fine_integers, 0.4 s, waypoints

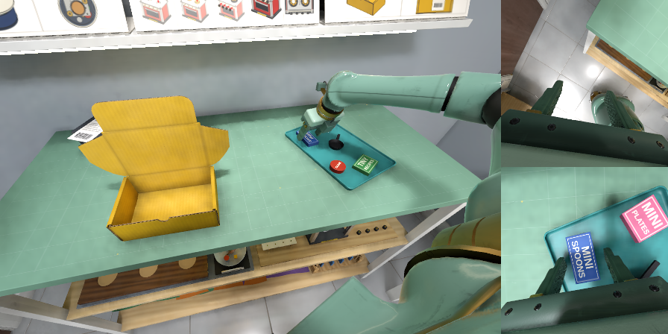R 539 -505 27, 37 -6 -93, -17 -98 0, 63. L 408 425 131, 21 0 -98, 0 -100 -1, 70. Base. Head -32 46. Camera 172 -42 438, 59 -36 -72, -52 -85 0
53863,-50548,2669,30419,-2681,5943,6312,40785,42454,13085,-31195,42,-3244,7022,0,0,0,-5510,7998

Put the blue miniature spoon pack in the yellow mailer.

53791,-50609,2073,30420,-2680,5959,6312,40783,42432,13085,-31198,43,-3237,7022,-2,4,0,-5508,7998
